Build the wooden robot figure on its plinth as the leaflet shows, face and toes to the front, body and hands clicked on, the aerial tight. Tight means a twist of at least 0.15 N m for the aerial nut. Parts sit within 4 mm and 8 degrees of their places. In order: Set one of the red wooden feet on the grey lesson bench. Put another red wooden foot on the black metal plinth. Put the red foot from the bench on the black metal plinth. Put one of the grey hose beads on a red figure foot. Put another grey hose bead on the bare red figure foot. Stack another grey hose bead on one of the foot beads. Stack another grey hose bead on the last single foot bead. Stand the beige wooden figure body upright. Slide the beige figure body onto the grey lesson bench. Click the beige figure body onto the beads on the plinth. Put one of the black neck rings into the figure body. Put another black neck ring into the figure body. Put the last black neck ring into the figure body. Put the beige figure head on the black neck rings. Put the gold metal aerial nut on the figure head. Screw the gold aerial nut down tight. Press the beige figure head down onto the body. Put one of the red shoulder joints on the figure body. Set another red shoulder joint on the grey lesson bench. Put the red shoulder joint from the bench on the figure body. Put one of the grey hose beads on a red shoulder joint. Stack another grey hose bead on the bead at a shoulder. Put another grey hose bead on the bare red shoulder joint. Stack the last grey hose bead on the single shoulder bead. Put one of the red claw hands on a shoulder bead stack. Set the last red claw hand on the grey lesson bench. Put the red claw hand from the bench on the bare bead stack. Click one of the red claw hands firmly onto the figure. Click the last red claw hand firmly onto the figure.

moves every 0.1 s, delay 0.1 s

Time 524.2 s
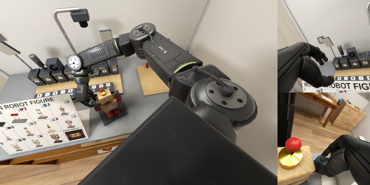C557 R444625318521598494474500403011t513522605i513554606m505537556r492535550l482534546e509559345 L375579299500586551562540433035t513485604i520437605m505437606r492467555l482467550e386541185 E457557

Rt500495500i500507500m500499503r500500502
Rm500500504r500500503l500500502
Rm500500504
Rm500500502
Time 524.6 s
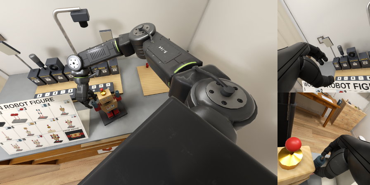C557 R444625318521598494474500403019t513517605i513561606m505536559r492535552l482534547e509559345 L375579299500586551562540433035t513485604i520437605m505437606r492467555l482467550e386541185 E457557

Rm500500502r500500502l500500501
Rl500500501
hold
R502498499r500499501l501499502
R502491499
R502481499e501488502
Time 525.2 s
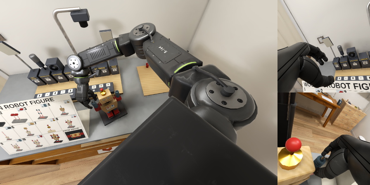C557 R445625318521598494474500403020t513517605i513562606m505536562r492534555l482533550e509559345 L375579299500586551562540433035t513485604i520437605m505437606r492467555l482467550e386541185 E457557

R501466500e502479503
R502454501501501500500
R504447504500504500500
R508446508500508499500
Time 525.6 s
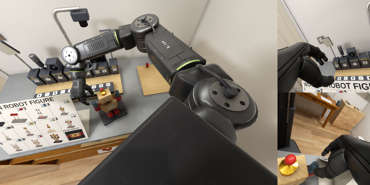C557 R445613318521598495474501404020t513517605i513562606m505536562r492534555l482533550e510553346 L375579299500586551562540433035t513485604i520437605m505437606r492467555l482467550e386541185 E457557

R511454513499515498500
R515464517499520497500e530482508
R518476522498523497500e534487508
R521486525498524497500e536491507
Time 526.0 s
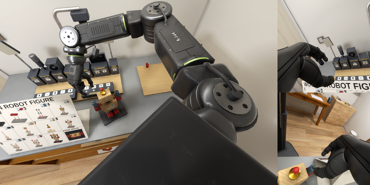C557 R448599323521597491458501409020t513517605i513562606m505536562r492534555l482533550e518545349 L375579299500586551562540433035t513485604i520437605m505437606r492467555l482467550e386541185 E457557

R522495528498524498500e537496506
R523502529498525498500
R523506529498525498500
R523509528498525498500
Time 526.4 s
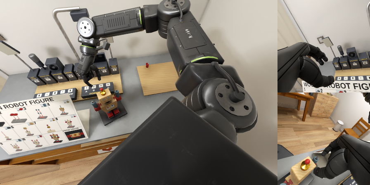C557 R455597331520596483434500425020t513517605i513562606m505536562r492534555l482533550e530543351 L375578299500586551562540433035t513485604i520437605m505437606r492467555l482467550e386541185 E457557

R523510528498524498500
R523510528498524498500
R523510528497524498500e531504498
R523510528497524498500e532502496
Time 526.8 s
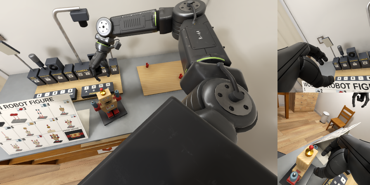C557 R462600341516595475416500446020t513517605i513562606m505536562r492534555l482533550e543545351 L375578299500586551562540433035t513485604i520437605m505437606r492467555l482467550e385541185 E457557

R523510528497525499500e529502496
R523510528498525499500
R523510527498525499500
R524510527498524499500
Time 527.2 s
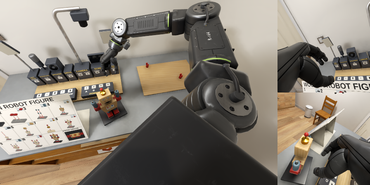C557 R469604350509594468404500472020t513517605i513562606m505536562r492534555l482533550e553546350 L375578299500586551562540433035t513485604i520437605m505437606r492467555l482467550e385541185 E457557

R524510527497524500500
R523510527497524500500
R523510527497525500500
R523510527498525500500
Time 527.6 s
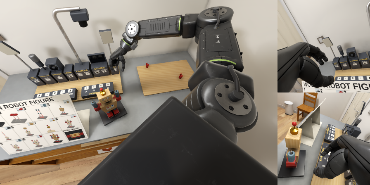C557 R476607359500593463400500500020t513517605i513562606m505536562r492534555l482533550e563548347 L375578299500586551562540433035t513485604i520437605m505437606r492467555l482467550e385541185 E457557

R523510527498525500500
R522509525498523500500
R516506518498516500500
R509503509499509500500
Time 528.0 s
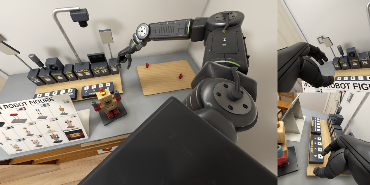C557 R483611368490592462404500527020t513517605i513562606m505536562r492534555l482533550e570549344 L375578299500586551562540433035t513485604i520437605m505437606r492467555l482467550e385541185 E457557

hold
hold
hold
hold
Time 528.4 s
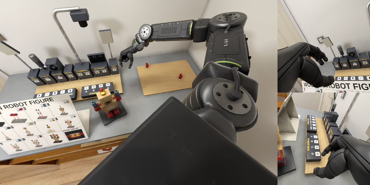C557 R484611370488592462405501532020t513517605i513562606m505536562r492534555l482533550e572549343 L375579299500586551562540433035t513485604i520437605m505437606r492467555l482467550e385541185 E457557

hold
hold
R500499498
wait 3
R507503507500508501500
R515506516499516501500
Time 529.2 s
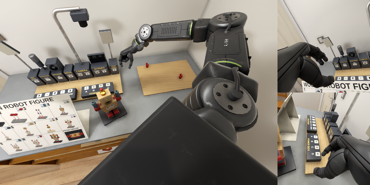C557 R484611369488592462405501532020t513517605i513562606m505536562r492534555l482533550e572549343 L375579299500586551562540433035t513485604i520437605m505437606r492467555l482467550e385541185 E457557

R521509524498522501500
R524510526498524502500
R524510526498524502500
R524510526498525502500
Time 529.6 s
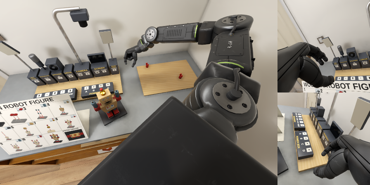C557 R490614377477590464415500553020t513517605i513562606m505536562r492534555l482533550e576550341 L375578299500586551562540433035t513485604i520437605m505437606r492467555l482467550e385541185 E457557

R523510526498525502500
R523510526498525502500
R523510526498525502500
R523510526499525502500
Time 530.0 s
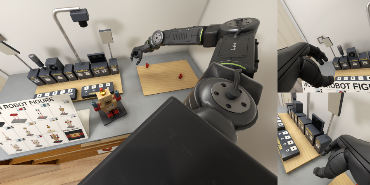C557 R497618386466589469434500575020t513517605i513562606m505536562r492534555l482533550e580551338 L375579299500586551562540433035t513485604i520437605m505437606r492467555l482467550e385541185 E457557

R523510526499525502500
R522509525499525503500
R523509525499524503500
R522509525499524503500
